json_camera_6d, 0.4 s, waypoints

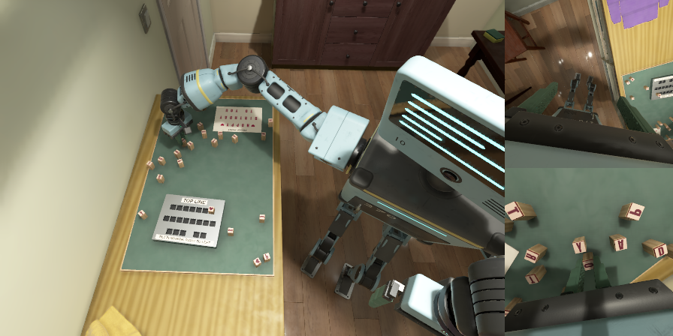R -285 -114 1150, -1 55 83, -61 66 -44, 17. L 252 243 442, 0 54 84, -84 -45 29, 110. Base. Camera 949, 0 -54 -84
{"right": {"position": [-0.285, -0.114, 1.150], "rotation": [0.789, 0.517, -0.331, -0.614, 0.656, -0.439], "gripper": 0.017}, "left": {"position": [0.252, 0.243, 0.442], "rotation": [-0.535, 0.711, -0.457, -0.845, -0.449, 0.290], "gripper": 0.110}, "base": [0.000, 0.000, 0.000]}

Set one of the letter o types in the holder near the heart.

{"right": {"position": [-0.285, -0.119, 1.142], "rotation": [0.789, 0.516, -0.332, -0.614, 0.656, -0.439], "gripper": 0.000}, "left": {"position": [0.252, 0.243, 0.442], "rotation": [-0.535, 0.711, -0.457, -0.845, -0.450, 0.290], "gripper": 0.110}, "base": [0.000, 0.000, 0.000]}
